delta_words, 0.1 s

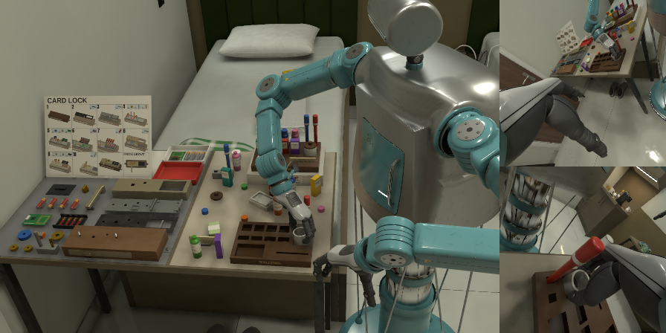R 58 1004 1137, 0 100 -1, 56 -1 -83, 40, tips 15 18 125, 23 73 125, 7 73 126. L 125 810 743, 0 100 0, 72 0 -69, 96, tips 15 12 123, 21 -106 124, 4 -106 125. Base. Camera 1854, -5 55 83, 100 9 0

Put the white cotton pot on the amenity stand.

R up 1 tipaway 0 open 3t500498500i500502500m500502500 L right 0
